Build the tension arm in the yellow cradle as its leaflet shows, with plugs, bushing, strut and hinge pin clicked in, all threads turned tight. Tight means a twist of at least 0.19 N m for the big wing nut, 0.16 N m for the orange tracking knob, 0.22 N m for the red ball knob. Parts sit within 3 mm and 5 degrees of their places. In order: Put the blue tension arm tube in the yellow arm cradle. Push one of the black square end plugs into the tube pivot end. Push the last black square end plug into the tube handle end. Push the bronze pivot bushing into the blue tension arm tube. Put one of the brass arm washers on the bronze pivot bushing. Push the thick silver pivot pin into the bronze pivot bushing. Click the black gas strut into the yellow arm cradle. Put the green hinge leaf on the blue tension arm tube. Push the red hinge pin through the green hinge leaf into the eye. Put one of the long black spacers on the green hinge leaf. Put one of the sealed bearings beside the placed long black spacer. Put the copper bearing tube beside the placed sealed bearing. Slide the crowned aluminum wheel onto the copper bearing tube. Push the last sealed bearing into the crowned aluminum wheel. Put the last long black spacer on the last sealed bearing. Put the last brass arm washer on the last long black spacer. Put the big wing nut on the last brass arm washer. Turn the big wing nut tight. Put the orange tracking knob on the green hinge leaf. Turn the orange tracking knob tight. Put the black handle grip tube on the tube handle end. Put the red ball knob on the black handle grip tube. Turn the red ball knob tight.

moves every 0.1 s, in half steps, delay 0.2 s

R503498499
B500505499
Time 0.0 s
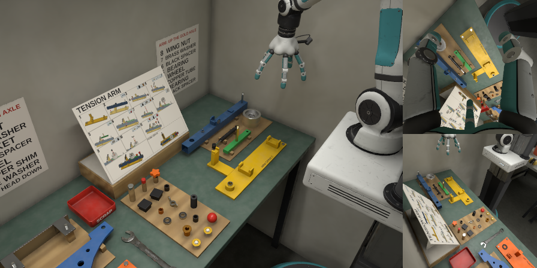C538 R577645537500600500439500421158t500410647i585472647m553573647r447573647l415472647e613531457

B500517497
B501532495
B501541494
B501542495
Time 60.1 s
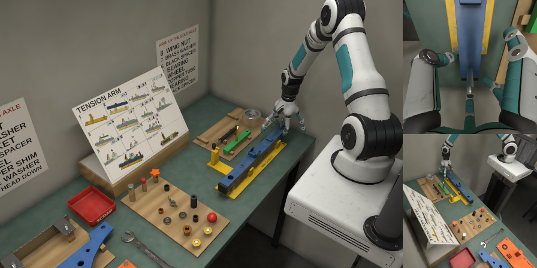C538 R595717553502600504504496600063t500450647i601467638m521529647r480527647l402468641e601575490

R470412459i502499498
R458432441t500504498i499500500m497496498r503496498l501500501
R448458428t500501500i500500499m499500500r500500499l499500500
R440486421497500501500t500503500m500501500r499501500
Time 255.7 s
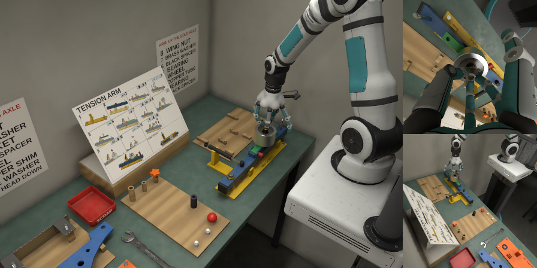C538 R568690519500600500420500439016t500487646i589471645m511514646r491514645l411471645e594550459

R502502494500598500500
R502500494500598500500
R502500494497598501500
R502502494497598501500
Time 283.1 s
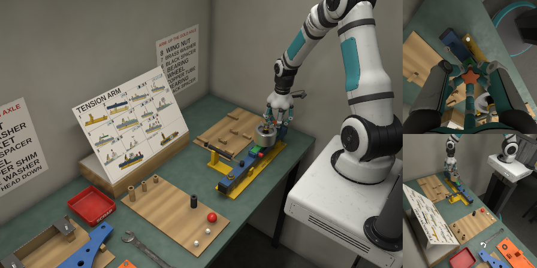C538 R582701535501600501434501425028t500479646i521493646m513518646r487518646l480494645e597558473

hold
hold
hold
hold
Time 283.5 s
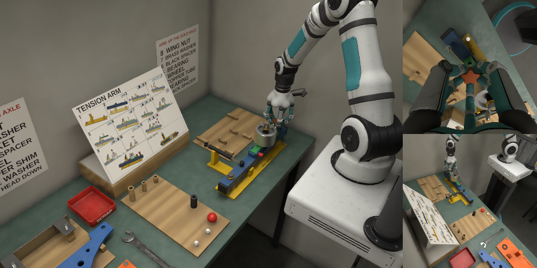C538 R582699535501600501434501425028t500479646i521493646m513518646r488518646l480494645e597557472

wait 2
R504504500
R506508502498500499500
R504508502
R503508499
R502508496
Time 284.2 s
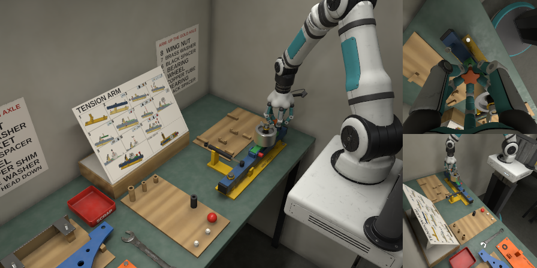C538 R583700536502600500434501425028t500479646i521493646m513518646r488518646l480494645e597558473

R501506498
hold
hold
Rt501519489r518477482l526508483
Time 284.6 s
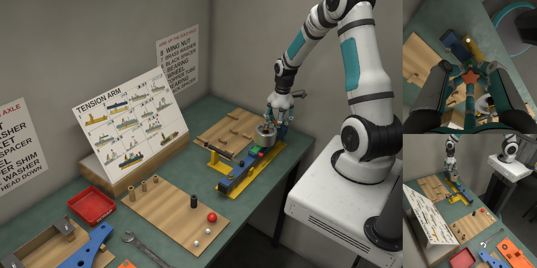C538 R583701536502600500434501425028t500479646i521493646m513518646r488518646l480494645e597559474

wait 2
R502498496
R502492496
R501488498
R501486498
R501490498t501519489i472510481
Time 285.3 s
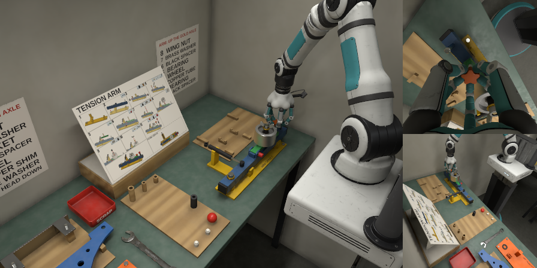C538 R583700536502600500434501425028t500479646i521493646m513518646r488518646l480494645e597559474

Rt501519489
Rt501519489
R503498499t501519489m482476481
Rt501519489l525508483
Rt501519489
Rt501519489m482475481r518477482
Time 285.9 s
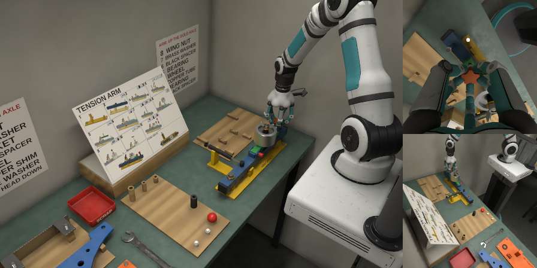C538 R583699536502600500434501425028t500479646i521493646m513518646r487518646l480494645e597558473

Rt501519489
Rt501519489
Rt501519489
Rt501519489
R499502497501500503500t501519489
R497506497t501519489
R500508496502500501500t501519489
R502508496t501519489
R501506498t501519489
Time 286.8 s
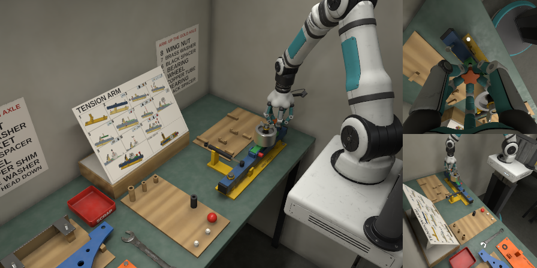C538 R583700536501600500434501425028t500479646i521493646m513518646r487518646l480494645e597558473

R501506498t501519489
Rt501519489
Rt502519489
Rt502519489
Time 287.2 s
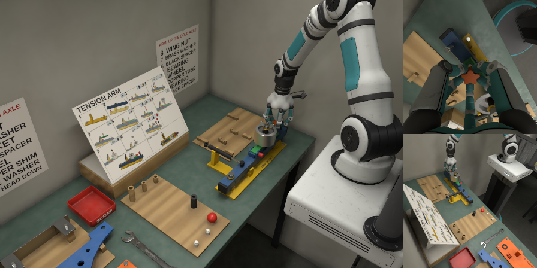C538 R582702536501600501434501425028t500479646i521493646m513518646r487518646l480494645e597559474

Rt502519489
Rt502519489
Rt502519489
Rt502519489
R503506499t502519489
R503514499t502519489i471511481
R501516498t502519490
R501510498t502519490
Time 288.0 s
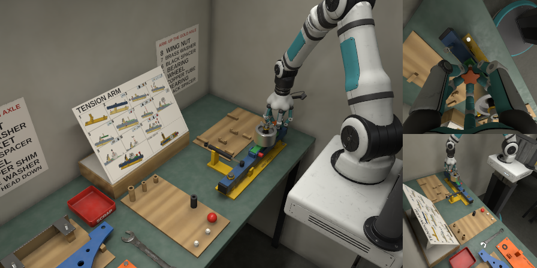C538 R583703536501600501434501425028t500479646i521493646m513518646r487518646l480494645e597559474

R501504498t502519490i471510481
Rt502519489m482474480
Rt502519489
Rt502519489m482475480
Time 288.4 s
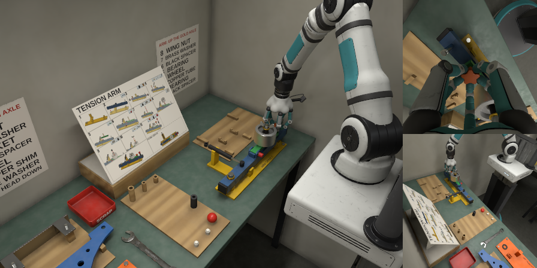C538 R583705536501600501434501425028t500479646i521493646m513518646r487518646l480493645e596561476

Rt501515492i478508486m486480486r514483487l519507488
Rt500505498i492503497m495493497r505494497l507502497
Rt500499500i500500501m500500501r500500501l500500501
Ri501500500m500501500r500501500l499500500
Rt500500499m500500499r500500499
Rt500500499i500500499m500500499r500500499l500500499
Rt500498499i502499499m501502499r499502499l498499499
Rt500497499i503499499m502502499r498503499l497499499
